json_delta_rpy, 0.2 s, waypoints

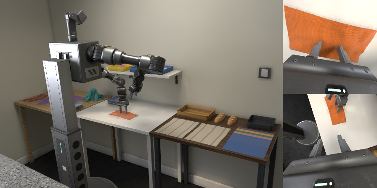R 360 -257 1060, 16 50 -85, 98 -3 17, 50. L 494 1 823, 0 0 -100, -7 100 0, 53. Base. Camera -1066 -1552 1645, 73 62 -29, 63 -77 -6

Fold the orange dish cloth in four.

{"right": {"position": {"x": 0.0, "y": -0.4, "z": -0.7}, "rotation": {"roll": -0.1, "pitch": 0.1, "yaw": -0.2}}, "left": {"position": {"x": -0.7, "y": 0.0, "z": -0.3}, "rotation": {"roll": 0.1, "pitch": -0.4, "yaw": 0.2}}}
